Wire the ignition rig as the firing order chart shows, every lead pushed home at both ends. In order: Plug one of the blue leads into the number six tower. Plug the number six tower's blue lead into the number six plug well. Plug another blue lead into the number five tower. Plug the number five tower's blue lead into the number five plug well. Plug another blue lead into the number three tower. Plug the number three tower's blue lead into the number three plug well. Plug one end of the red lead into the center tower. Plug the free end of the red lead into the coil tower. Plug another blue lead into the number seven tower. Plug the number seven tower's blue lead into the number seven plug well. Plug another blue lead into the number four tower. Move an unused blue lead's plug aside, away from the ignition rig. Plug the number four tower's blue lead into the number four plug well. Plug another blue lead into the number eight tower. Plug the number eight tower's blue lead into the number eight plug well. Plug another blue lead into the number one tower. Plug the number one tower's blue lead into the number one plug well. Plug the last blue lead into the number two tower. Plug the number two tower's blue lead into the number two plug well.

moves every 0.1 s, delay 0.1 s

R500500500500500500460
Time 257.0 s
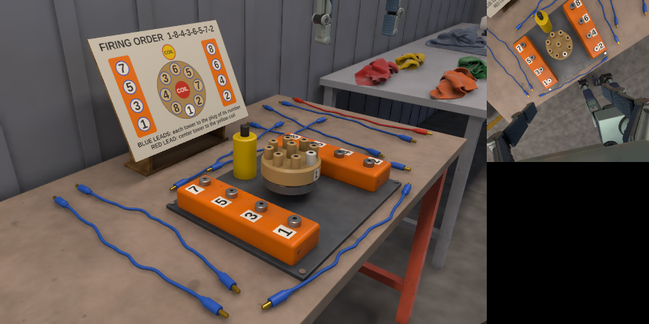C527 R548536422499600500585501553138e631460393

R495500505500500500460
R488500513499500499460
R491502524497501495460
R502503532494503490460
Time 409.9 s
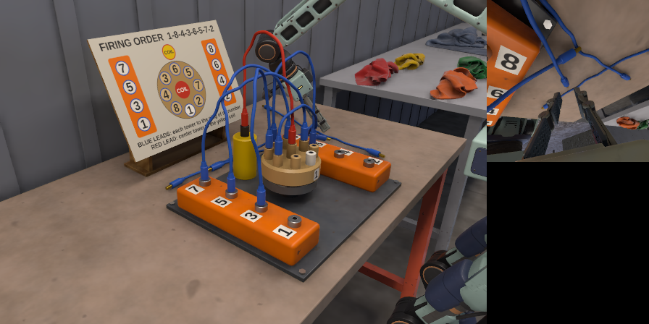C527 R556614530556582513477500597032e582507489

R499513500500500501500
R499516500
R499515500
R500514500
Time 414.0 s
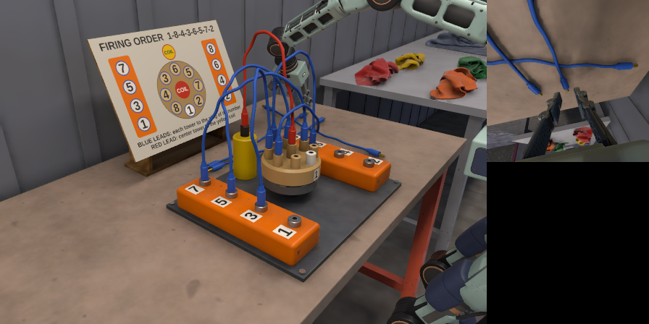C527 R549619590533583545420500560032e587523508

hold
hold
R503496491500497499500
R506490481499493499500
R509484470497489498500
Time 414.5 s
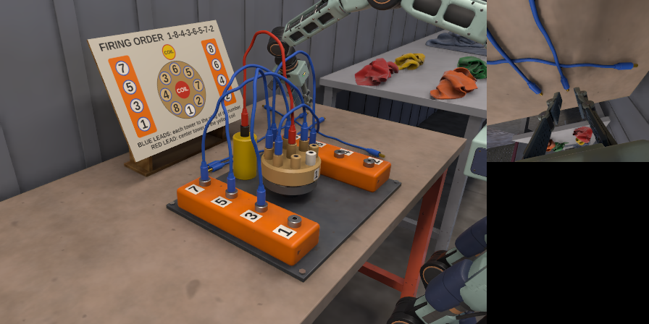C527 R550618587533583546418501557032e588516506

R512483462496486497500
R511484457497484497500
R511483454497484498500
R510485455498484499500e521458476
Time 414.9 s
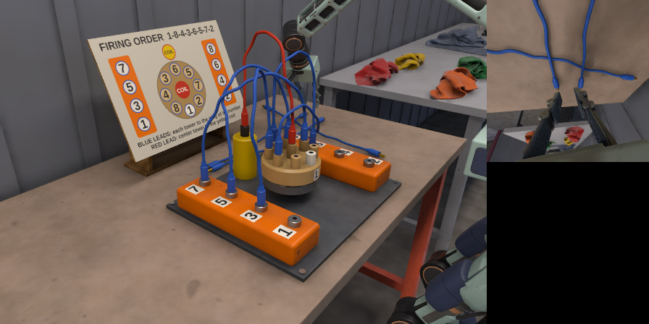C527 R554611573526583549409505540032e593500498

R508488455499484502500
R505492458501485505500
R502495461502487508500
R498499465502488510500
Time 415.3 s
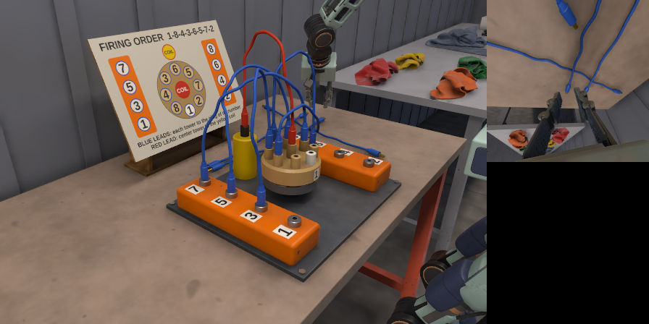C527 R558606552508583555401500514032e603480483

R495503467500488511500
R489508468497488510500
R483513470495487509500
R478517474493488507500
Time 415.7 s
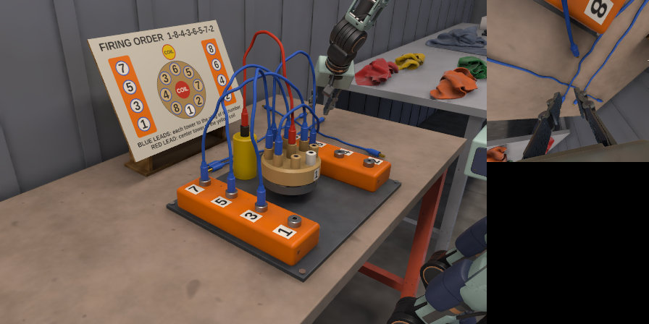C527 R555607539487583554401486498032e605475475

R478521477492490505500
R483519486495494503500
R489515493
R494507498499499501500
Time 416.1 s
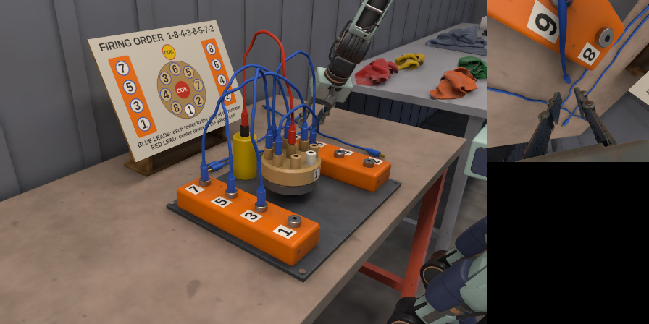C527 R546616529473586543404477485032e601479477

hold
R500500501
hold
hold
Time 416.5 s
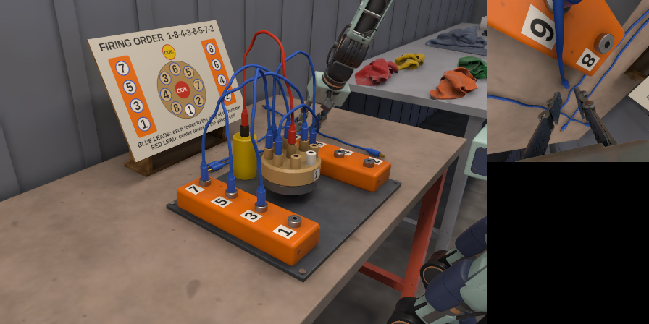C527 R546617529472586542404476485032e601479478

R498505500499500499500
R497510499
R497514499499500499500
R497514500
